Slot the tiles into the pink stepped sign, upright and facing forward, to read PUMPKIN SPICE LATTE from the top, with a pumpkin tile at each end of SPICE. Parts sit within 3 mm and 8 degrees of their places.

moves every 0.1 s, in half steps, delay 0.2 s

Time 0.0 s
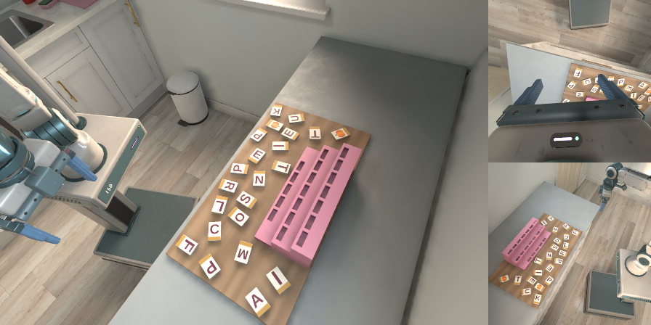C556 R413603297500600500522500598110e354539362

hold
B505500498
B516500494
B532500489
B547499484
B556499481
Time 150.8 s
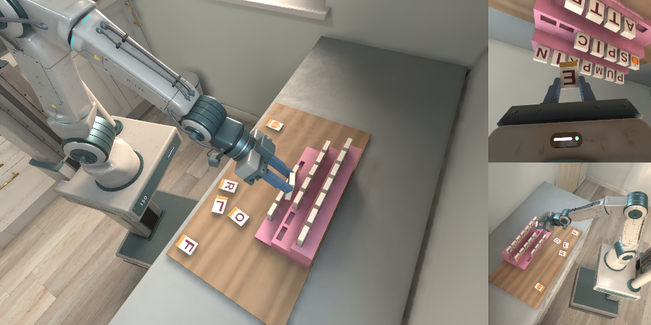C556 R513635315570564468528517594035e411543360

R500560489509522486500
R501542498505514491500
R498524499
R498514499503502499500
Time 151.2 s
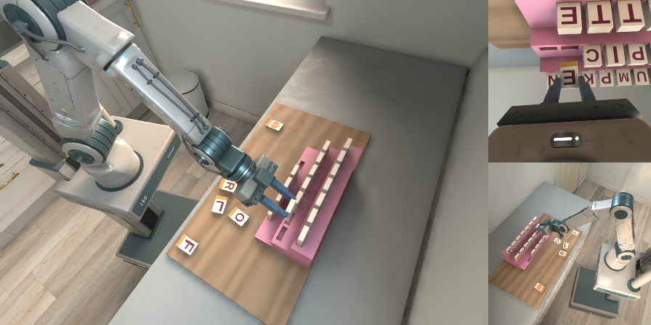C556 R513649310570558457551502586035e421547357

R500504500
hold
R500500500500500500500
R500500500
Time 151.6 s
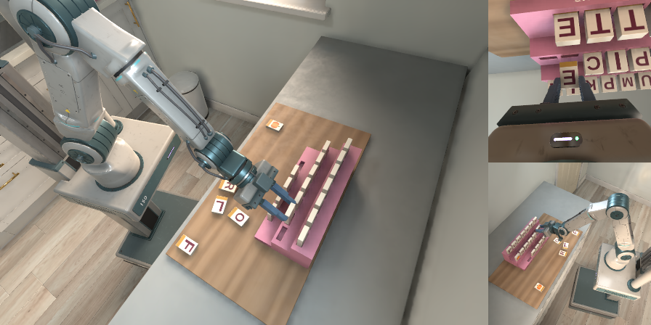C556 R513652310569558457553500585035e422548357

hold
R501504503
R501508503
R501512503
R501512503
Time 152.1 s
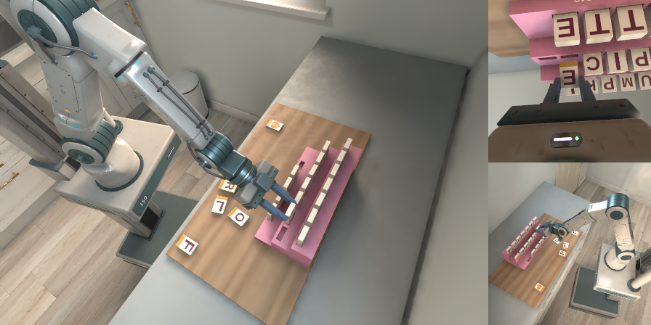C556 R513652310569558457553500585035e423548357

R501512503
R501512503
R500512500
R500512500
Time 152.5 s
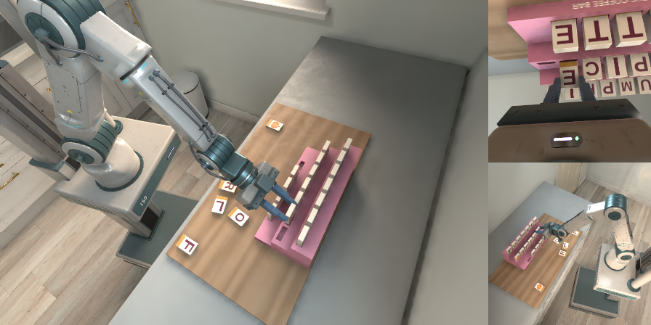C556 R513655311569558457553500585035e425550357

R500512500
R500512500
R500508500
hold
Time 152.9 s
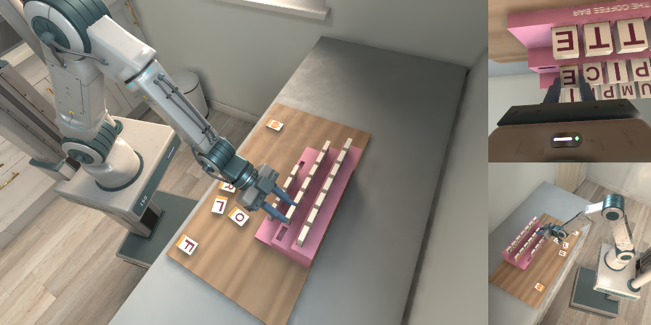C556 R513658311569558457553500585035e427551356

hold
R500502500500500500510
R499502497500500500505
hold
hold
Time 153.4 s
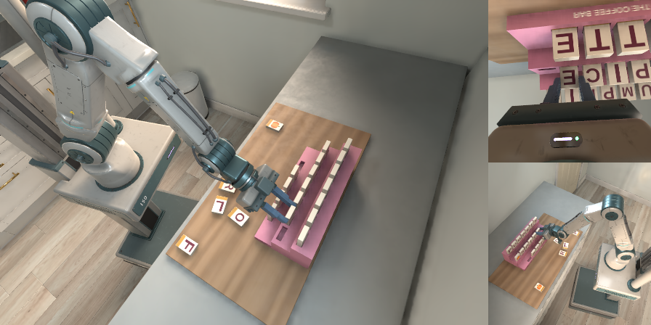C556 R513658310569557456553500585045e427551356

hold
hold
hold
hold
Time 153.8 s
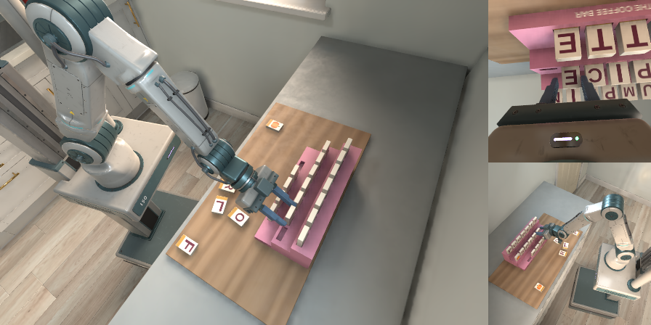C556 R513658310570557457553500585040e427551356

R497498501
R492492505
R484486509502500501500
R478482513
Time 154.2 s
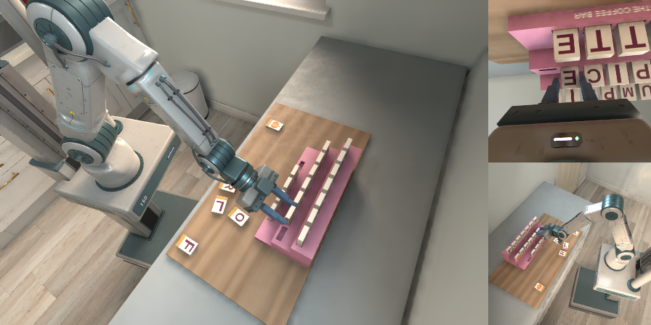C556 R512658311569557457553500585040e426551356

R477484522509500505500
R485490548528496517500
R491498578545494529500
R496506605554492539500
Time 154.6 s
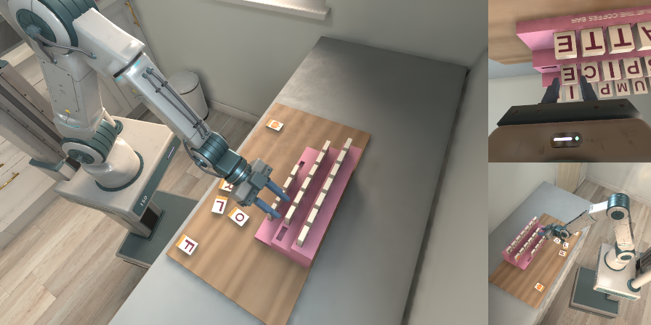C556 R508655316567564462552495585040e419547357

R501514628556492546507
R505520640553494549500
R506522642549494552500
R508524643544494554500
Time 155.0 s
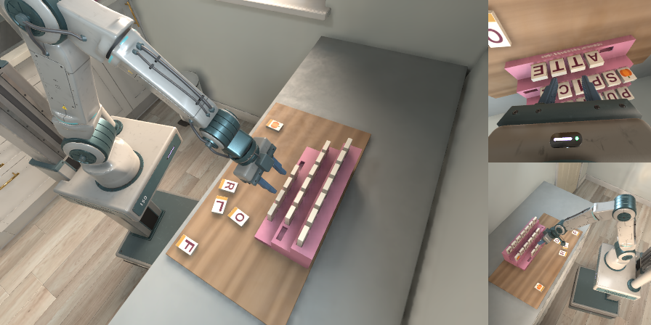C556 R508657340545589494552479583047e419546364

R508526643540494555500
R509530646536494558500
R510532642531494560500
R512532638527492565500
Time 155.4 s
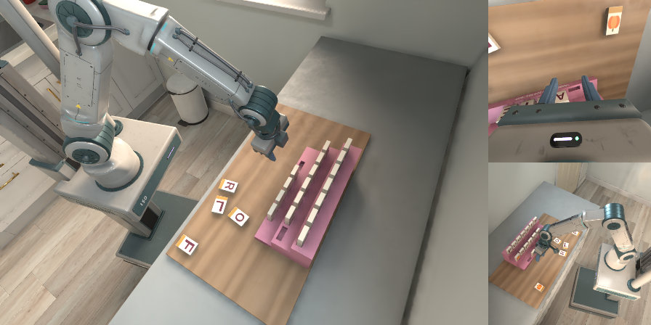C556 R510662369509597522558477578047e434555370

R511532629521490565500
R510532608517488559500
R507530579511488551500
R505522546507492539500
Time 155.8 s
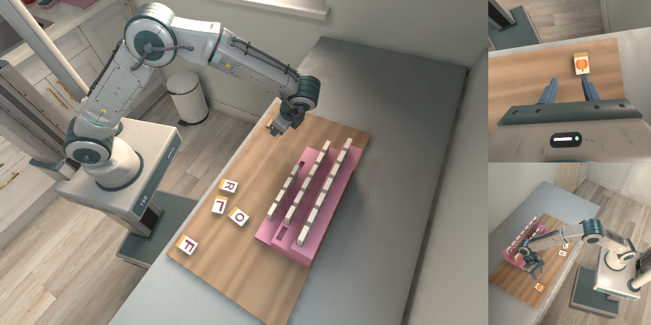C556 R513668395466587536560491579047e454576376

R501516522503494527500
R500508506
hold
R500500500502500501500
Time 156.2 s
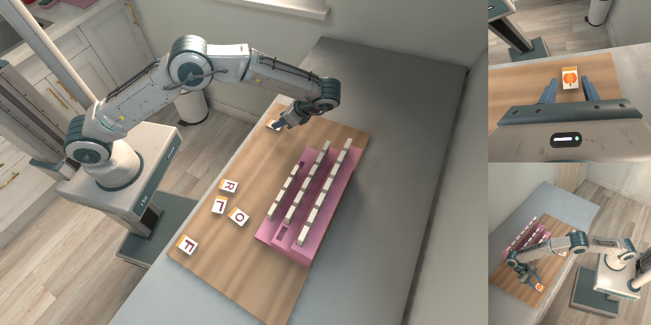C556 R513672402447577536557500582047e463591377

hold
hold
R500518500
R497536501
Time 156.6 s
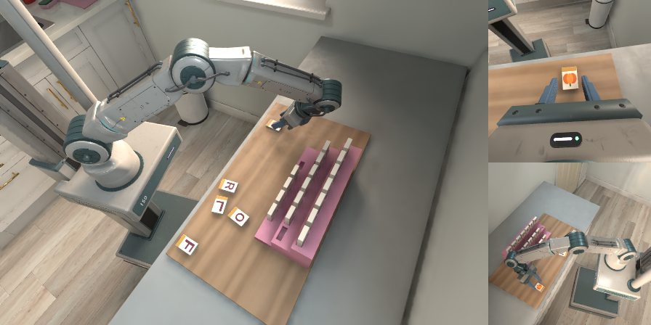C556 R513672402447576537557500582047e463591377

R499540502
R500528500500498500500
R500514500
hold
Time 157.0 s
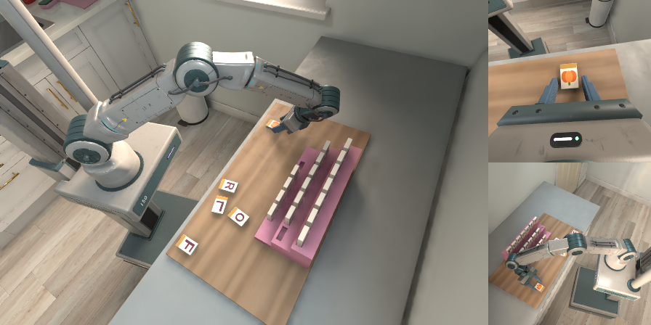C556 R513678402447576537557500582047e465595377

hold
R500498500500500500479
hold
hold
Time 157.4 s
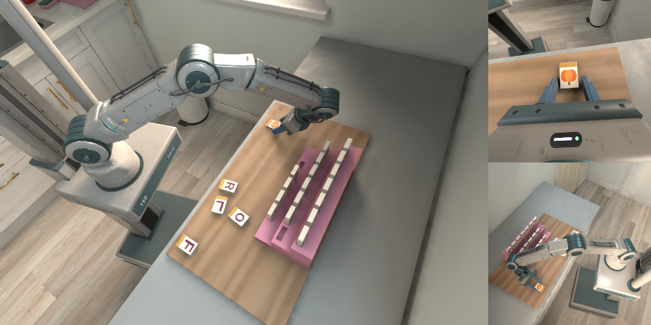C556 R513679402447576536557500582035e465595377

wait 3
R499474497499502497500
R499446496498502495500
R497412486495504485500
R495396473489506477500
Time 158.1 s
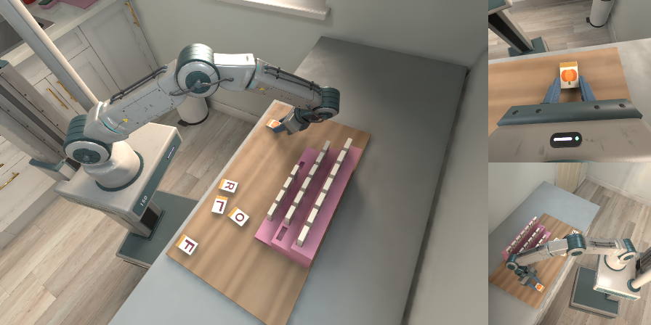C556 R513676402448577537557500582035e463591377

R495382449484510469500
R494382428481510463500
R493392408478508460500
R491404395476506460500
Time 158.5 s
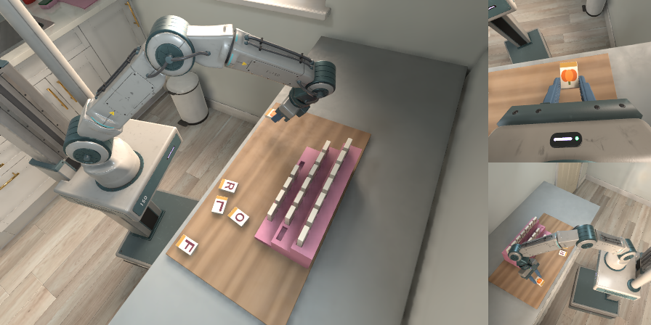C556 R512655394464588532561496579035e448569375

R491416384474506461500
R492426376472506460500e405432485
R492438369471504457500e409442486
R493446368469502457500
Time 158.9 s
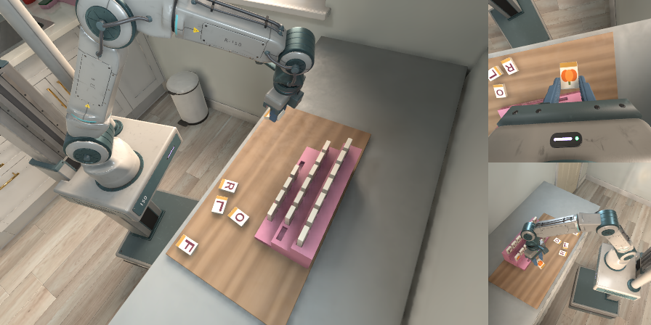C556 R511636372492598517563492577035e429552371

R493460361468500459500
R493472359467500461500
R492488357466498460500
R492502359464496459500
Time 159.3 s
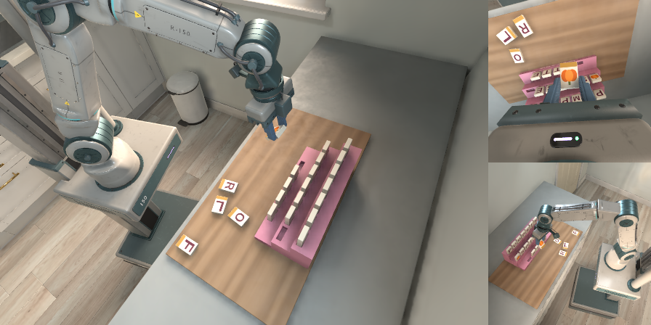C556 R509626345521598496561490578035e412543367

R492524363463496461500
R495544373464496464500
R498568393467496467500
R497584414472496471500
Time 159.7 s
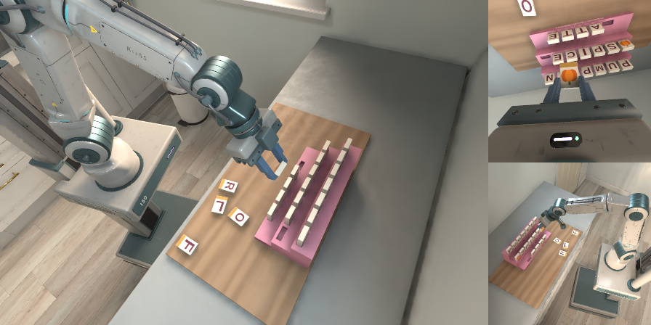C556 R507627317547584474557493582035e406541363

R497588444478496477500
R499580468484498486500
R500564487491498490500
R501546496494500494500
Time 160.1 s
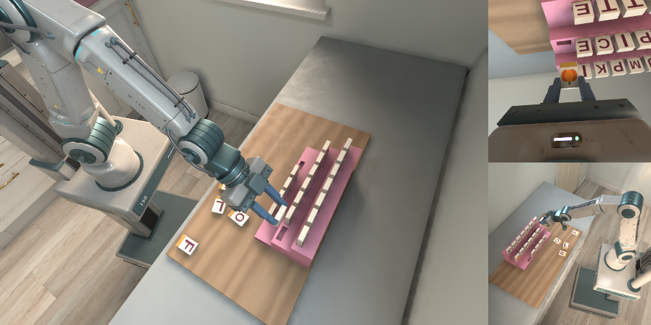C556 R506643301562569462554498584035e415544358

R498528495497500497500
R501514498
hold
R500502500
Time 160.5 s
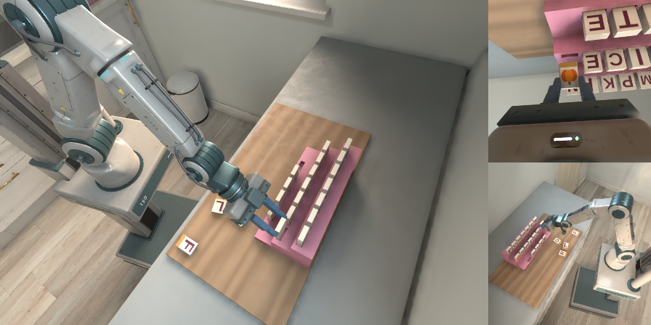C556 R506651300565564459553500585035e420547357

hold
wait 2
R501504503
R503508503
R503512503
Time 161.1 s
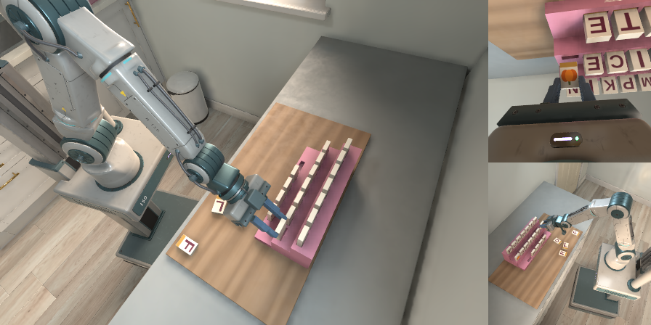C556 R506652300565565460553500585035e420547357

R503512503
R503512503
R501512503
R500512500
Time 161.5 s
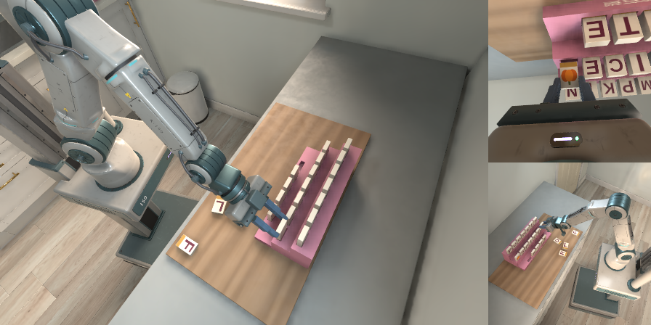C556 R507654301565565460553500585035e423548357

R498512499
R498512499
R500512500
R500510500
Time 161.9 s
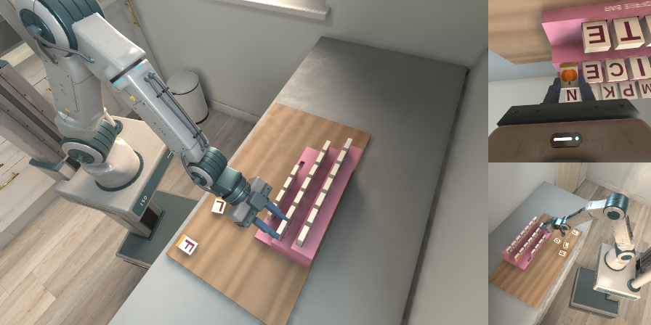C556 R507657301565564459553500585035e424549356

hold
hold
R498502499500500500510
R498502499500500500505
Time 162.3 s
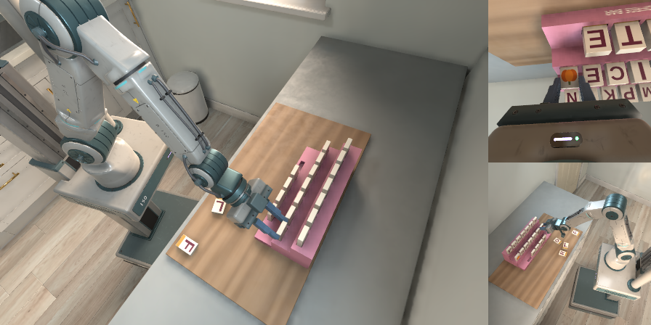C556 R507658301565565460553500585035e425550356

hold
R495494502
R487488506
R481480510
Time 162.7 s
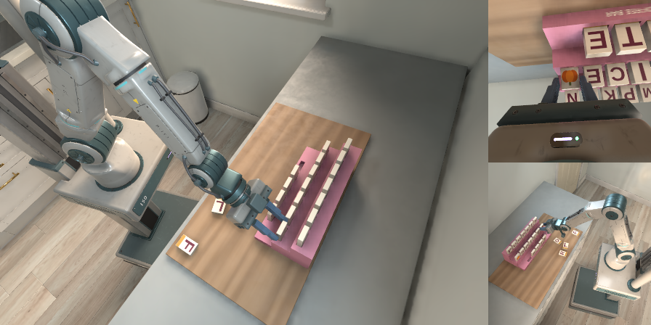C556 R506658301565565460553500585040e425549356

R479478511500502500500
R476484515512514509500
R470492519525528520500
R462500529539540527500
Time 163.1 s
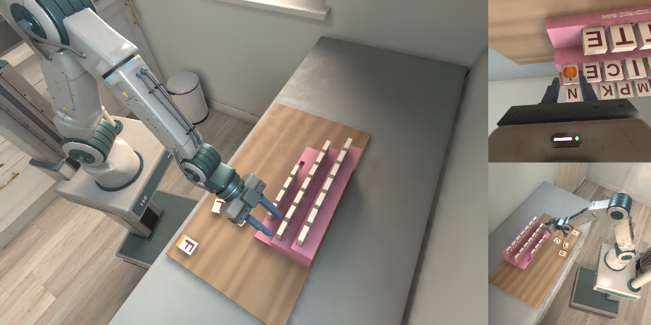C556 R502654303562567459556499583040e420546359

R453508536549548530507
R444516537554552532500
R438520537559552532500e511506506
R433526538562552529500
